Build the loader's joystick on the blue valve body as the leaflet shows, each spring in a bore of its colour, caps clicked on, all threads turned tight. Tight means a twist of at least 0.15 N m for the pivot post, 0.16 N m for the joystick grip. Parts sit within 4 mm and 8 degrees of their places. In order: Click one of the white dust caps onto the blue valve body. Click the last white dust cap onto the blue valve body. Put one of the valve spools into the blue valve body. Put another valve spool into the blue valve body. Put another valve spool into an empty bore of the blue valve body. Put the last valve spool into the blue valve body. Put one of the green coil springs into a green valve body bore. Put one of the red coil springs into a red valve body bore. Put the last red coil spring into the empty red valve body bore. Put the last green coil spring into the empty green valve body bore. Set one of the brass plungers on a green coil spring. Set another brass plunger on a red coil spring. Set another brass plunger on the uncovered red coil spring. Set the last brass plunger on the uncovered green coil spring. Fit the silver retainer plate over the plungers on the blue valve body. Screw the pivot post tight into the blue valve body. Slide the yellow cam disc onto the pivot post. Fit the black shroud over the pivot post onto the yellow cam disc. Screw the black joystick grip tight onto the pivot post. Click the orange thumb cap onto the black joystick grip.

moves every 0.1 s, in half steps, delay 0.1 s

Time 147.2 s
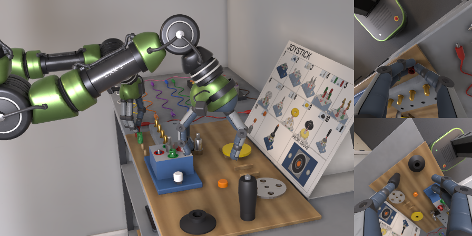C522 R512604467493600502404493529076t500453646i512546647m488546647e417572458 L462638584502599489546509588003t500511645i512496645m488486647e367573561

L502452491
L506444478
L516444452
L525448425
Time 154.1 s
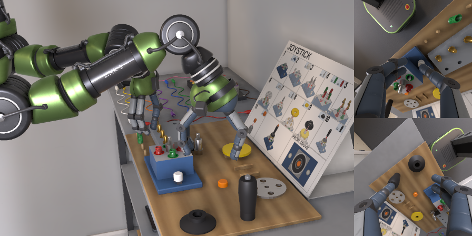C522 R512604467493600502404493529076t500453646i512546647m488546647e417572458 L474621543502599489555508583025t500522646i512480646m488479647e382574561

L458536624501516502500
L460540617500514500500
L465546599502514499500
L473548576502512499500
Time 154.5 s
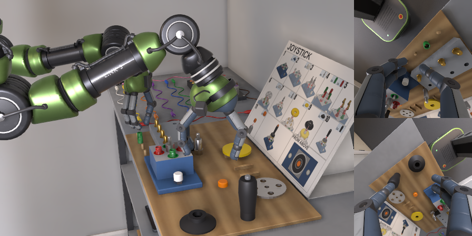C522 R512604467493600502404493529076t500453646i512546647m488546647e417572458 L468627564499599488562510578025t500522646i512480646m488479647e371574563

L484548546
L491546521
L496538507
L498526501
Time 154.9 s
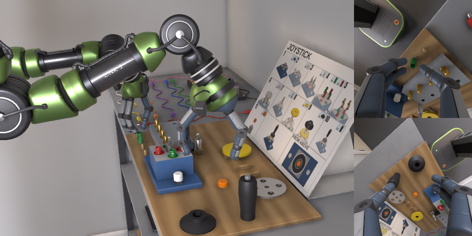C522 R512604467493600502404493529076t500453646i512546647m488546647e417572458 L465635574499599489566509574025t500522646i512480646m488479647e367573562

L498514501
L498506499
hold
hold
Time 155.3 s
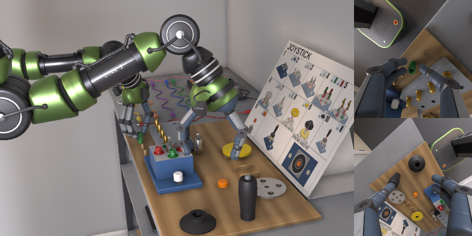C522 R512604467493600502404493529076t500453646i512546647m488546647e417572458 L465638574499599489566509574025t500522646i512480646m488479647e367573562

hold
L498500501
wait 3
Lt500495500i500505500m500506499
L499498498
Lt500495500i500505500m500506500
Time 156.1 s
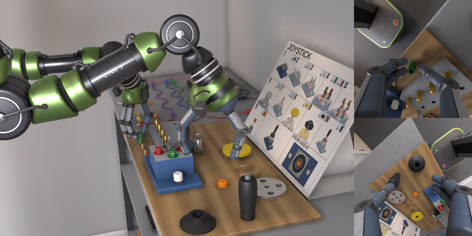C522 R512604467493600502404493529076t500453646i512546647m488546647e417572458 L465639574499599489566509574020t500519646i512482647m488482647e367573562

Lt500495500i500505500m500505500
Lt500495500i500505500m500505500
Lt500495500i500505500m500503500
Lt500500499i500505500m500500499
